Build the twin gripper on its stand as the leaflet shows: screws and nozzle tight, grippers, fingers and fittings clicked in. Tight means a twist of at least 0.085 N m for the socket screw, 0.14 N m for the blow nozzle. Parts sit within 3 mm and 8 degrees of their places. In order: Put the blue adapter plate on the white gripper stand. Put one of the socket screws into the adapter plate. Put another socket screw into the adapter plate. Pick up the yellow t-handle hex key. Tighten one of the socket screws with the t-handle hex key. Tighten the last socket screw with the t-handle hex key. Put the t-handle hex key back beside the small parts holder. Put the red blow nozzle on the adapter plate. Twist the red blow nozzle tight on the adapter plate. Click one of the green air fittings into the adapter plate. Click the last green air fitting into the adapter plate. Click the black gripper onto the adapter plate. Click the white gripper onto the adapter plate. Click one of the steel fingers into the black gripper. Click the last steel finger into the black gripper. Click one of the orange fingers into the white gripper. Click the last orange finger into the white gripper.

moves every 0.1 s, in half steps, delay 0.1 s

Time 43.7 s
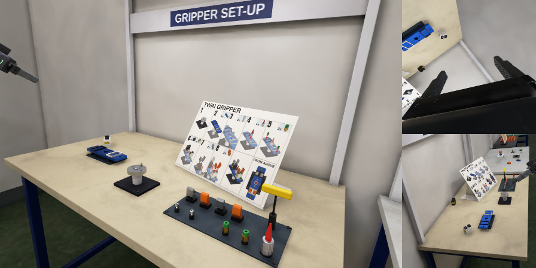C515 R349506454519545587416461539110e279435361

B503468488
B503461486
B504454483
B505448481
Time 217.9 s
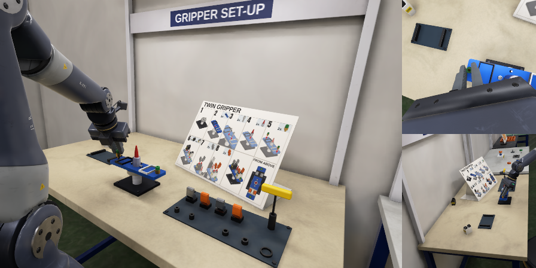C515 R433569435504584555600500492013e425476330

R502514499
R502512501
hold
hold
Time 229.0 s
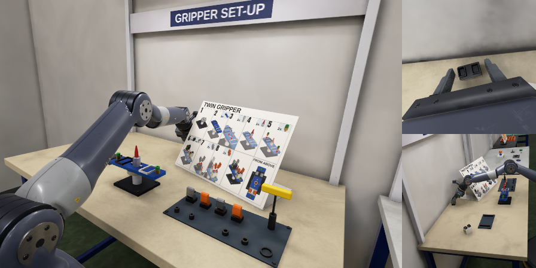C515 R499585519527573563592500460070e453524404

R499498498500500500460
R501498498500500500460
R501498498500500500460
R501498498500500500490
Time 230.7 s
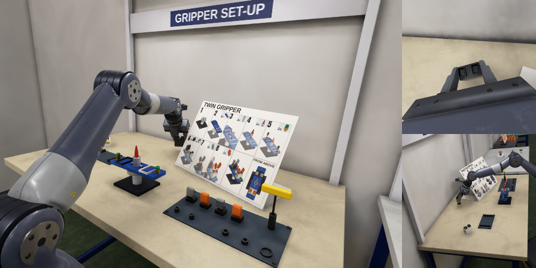C515 R480577510513579560598497483047e447511397

R418468418490460503500
R429466406491460505500
R438466402493458504500
R444466395497458503500
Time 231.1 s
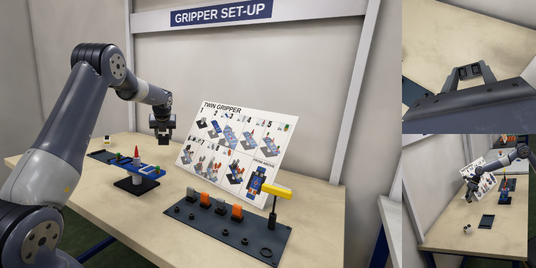C515 R461570489492583554599499516047e441494380

R450466394497458505500
R455464388499458504500
R459466389502458506500
R462466390504460507500
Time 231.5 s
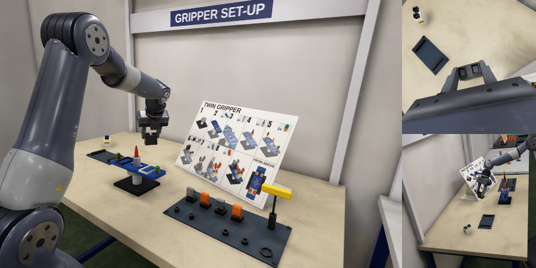C515 R452564469476583550591501542047e439486367

R464466392504460507500
R463468388506458507500
R464472392509460508500
R466486399511462509500
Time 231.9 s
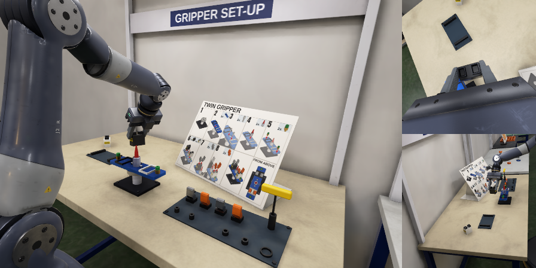C515 R444557446458580544574503567047e435479351

R470504413511464509500
R482524445509474508500
R492534473506484505500
R499524490503492503500
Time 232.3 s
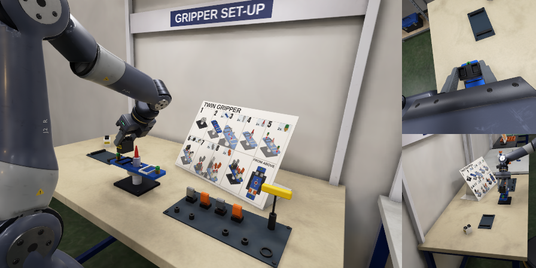C515 R439561430444574538557501582047e433478343

hold
hold
R499498498
hold
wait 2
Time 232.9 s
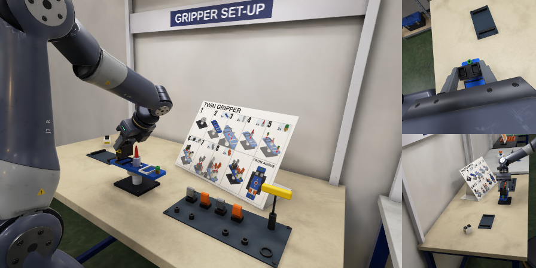C515 R438562430443573538556501583047e434478344

hold
hold
R502500499
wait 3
R501506498499500498500
R501514498
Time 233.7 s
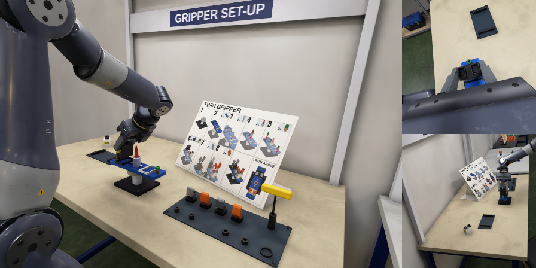C515 R439562430443573538556501583047e434478344

R499516498
R499514498
R501512498
R501510498
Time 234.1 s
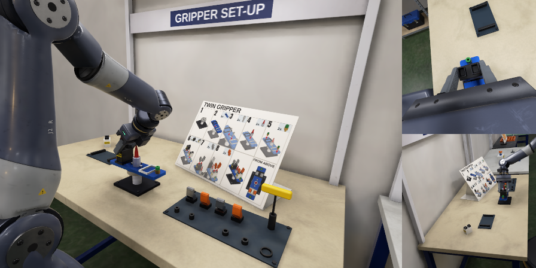C515 R439566430444574537556500583047e435478346

hold
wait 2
R502504499
R502510499
R502514499
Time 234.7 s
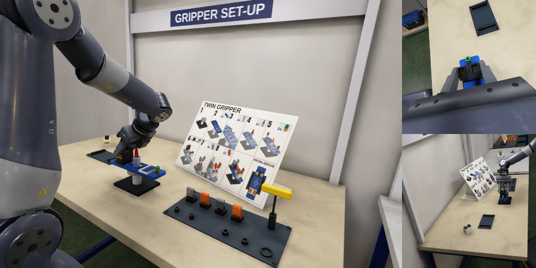C515 R439567430443573538556501583047e435478346

R502518499499500498500
hold
hold
R502510499
R502504499
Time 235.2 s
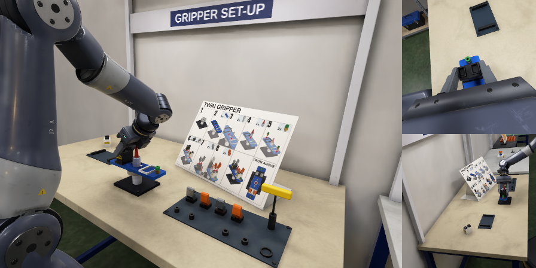C515 R438567430443573538556500583047e435478347

R502498499
R502492499
hold
hold
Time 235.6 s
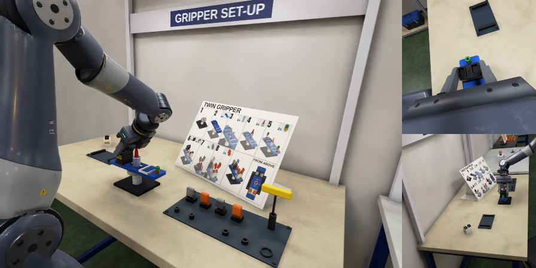C515 R438567430444574538556500583047e435478346

R502494499
R502496499500500500511
hold
R501500498
